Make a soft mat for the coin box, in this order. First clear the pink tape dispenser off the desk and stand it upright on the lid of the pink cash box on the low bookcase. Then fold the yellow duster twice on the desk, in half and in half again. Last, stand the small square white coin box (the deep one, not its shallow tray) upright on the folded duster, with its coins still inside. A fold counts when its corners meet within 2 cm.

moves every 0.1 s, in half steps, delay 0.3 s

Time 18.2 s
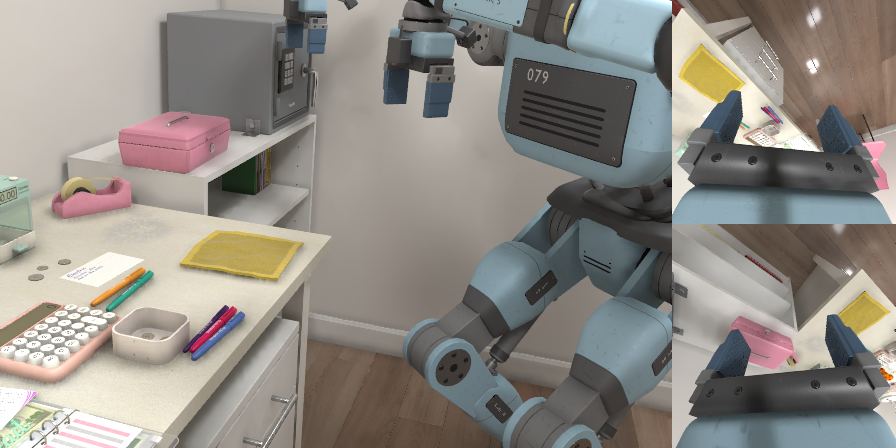C520 R485540635500600500549500413094e539491720 L532546505500600500548500413094e596512429

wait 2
R498500501500502500500
R494500506497506499500
R491502508495512499500
R487502510493516500500
R485504513492518498500e508514509
R481504515489522497500e509516511
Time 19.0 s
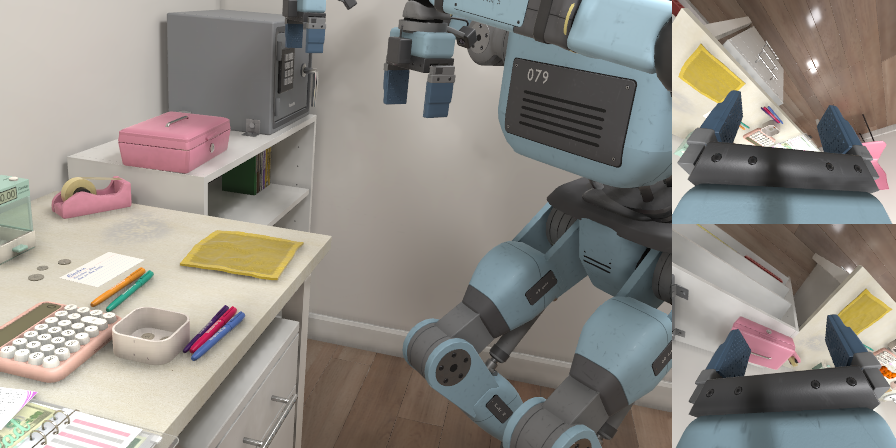C520 R484540636501600498544498410094e539492721 L532546505500600500549500413094e596512429

R476504518489526497500
R472508520488530495500
R471512521485532495500
R469514522484534493500
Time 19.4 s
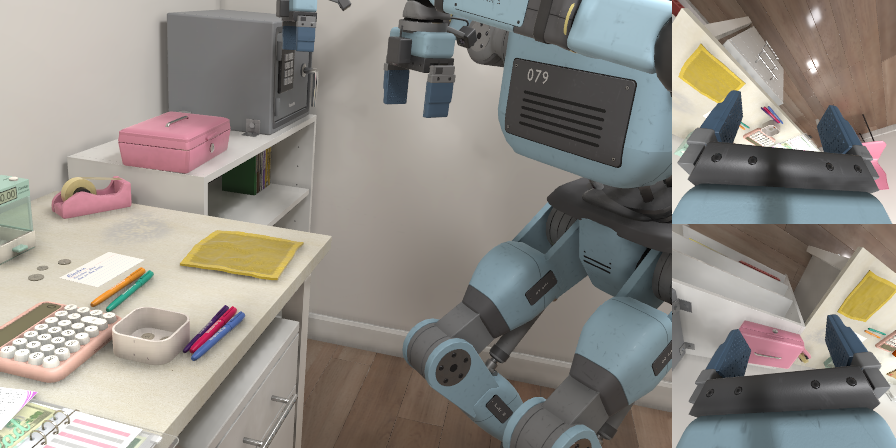C520 R480541639501600490529490405094e540497723 L532545505500600500549500413094e596512429

R466514522483538491500e502542512
R464518518482540489500e500548512
R462522515481540488500e495550507
R460526514480542486500e494550506
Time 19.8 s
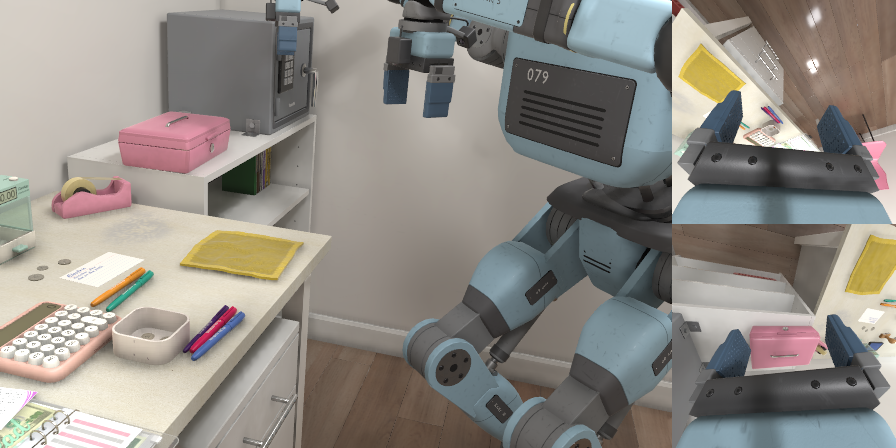C520 R473544644503597478502478403094e541505726 L532546505500600500548500413094e596512429

R458528510480542486500e489552501
R455530505481542483500e485552497
R453534499481542479500e477552492
R452536493482542476500
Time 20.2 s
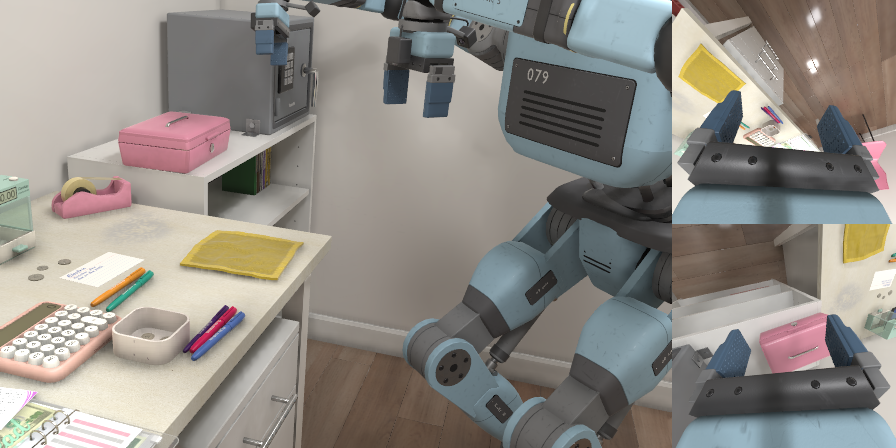C520 R464549647504593462469465412094e540516727 L532545505500600500548500413094e596512429

R450534485483542478500e470550485
R450534478484540477500e466546480
R448534470485538474500e462538473
R447530464487536473500e456532468
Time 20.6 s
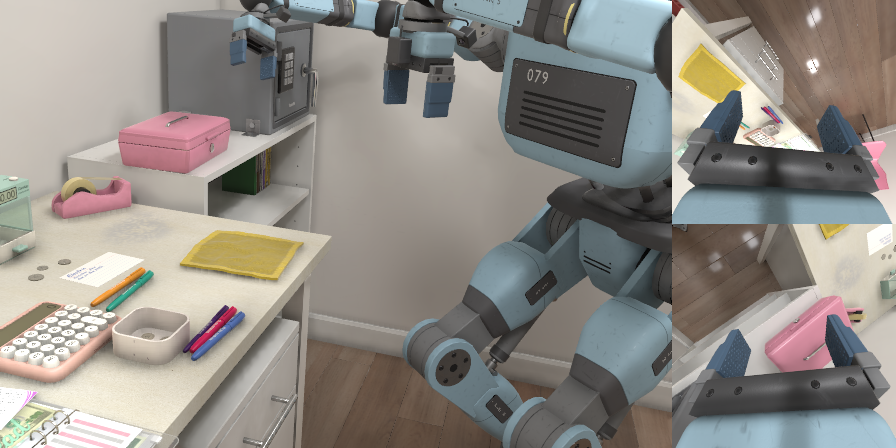C520 R453557646505585448436463432094e534528724 L532545505500600500548500413094e596512429

R446526457490536474500e454524464
R447522452490534474500e455522461
R448516449492534474500e453512458
R447512447495532475500e450508453
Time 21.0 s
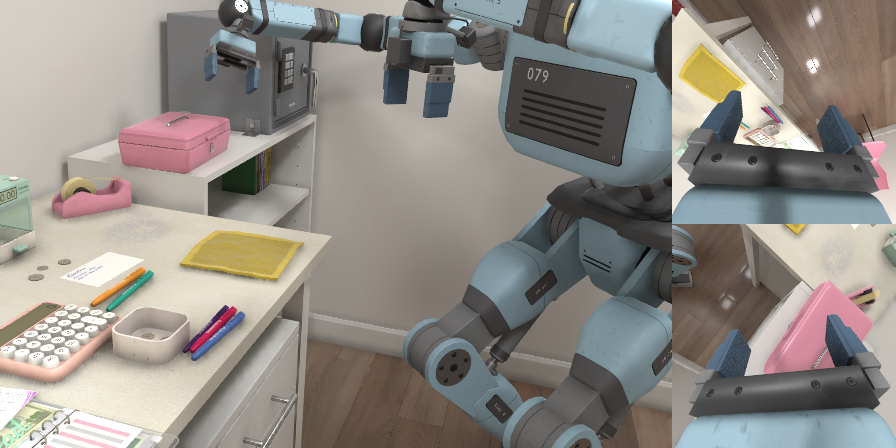C520 R442564638506579439414473457094e525536717 L532546505500600500548500413094e596512429

R447504443498530476500e451500450
R449502439499530478500e453488451
R453498437501528478500e454482448
R457498433505526481500e450478441
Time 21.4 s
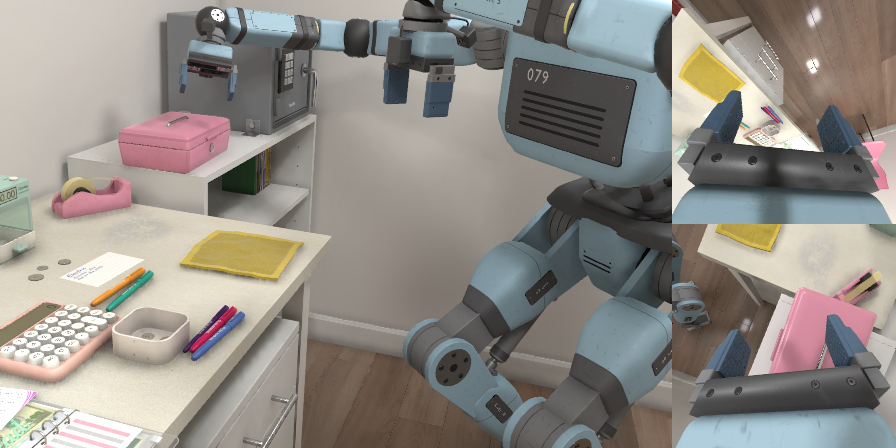C520 R430566626506575434402490481094e514538707 L532546505500600500548500413094e596512429

R458498427510524485500e454470439
R461496428512522489500e458464439
R465490435513522490500e461462440
R466486441514522492500e466458441 Le500500500
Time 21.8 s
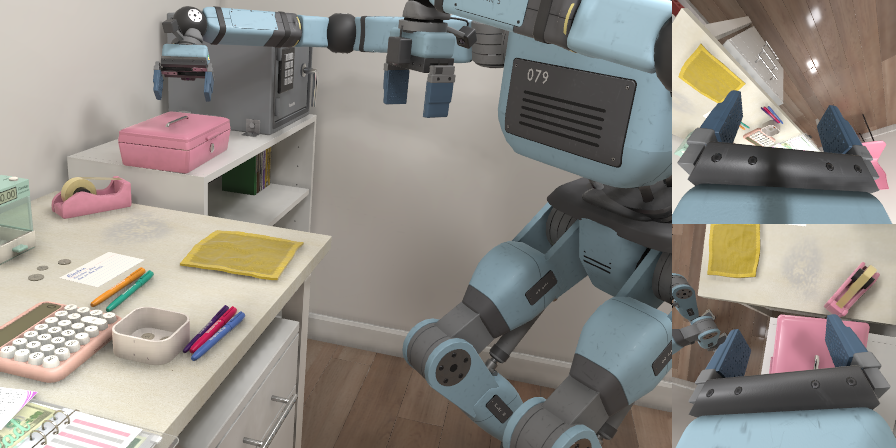C520 R420566611504577436400505501094e503533694 L532546505500600500548500413094e596512429

R467484450515522494500e471450441
R470486460517522497500e476450447
R472488472520522498500e485454453
R476490482520520498500e485456453
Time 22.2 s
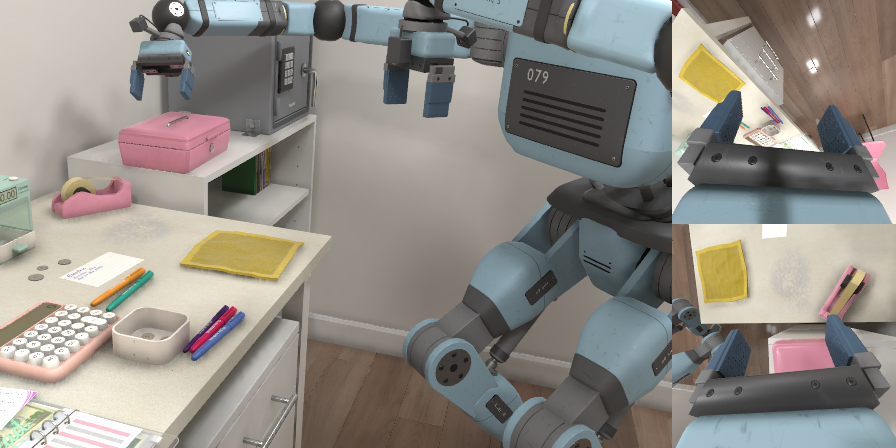C520 R412563598499583444402511518094e495523680 L532546505500600500548500413094e596512429

R477490488518520499500e491456459
R478488494516520500500e494460465
R480484498514518501500e497464470
R482482501513516502500e498464473
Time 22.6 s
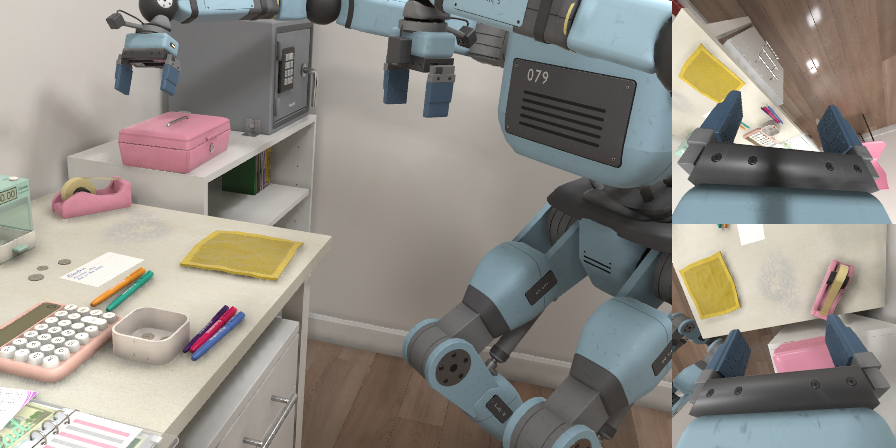C520 R407561593492590457407509535094e492513670 L532546505500600500548500413094e596512429

R483482503511512503500e501470478
R486484503509510504500e499478482
R489488501506508503500e499484487
R492492502505506501500e501488490
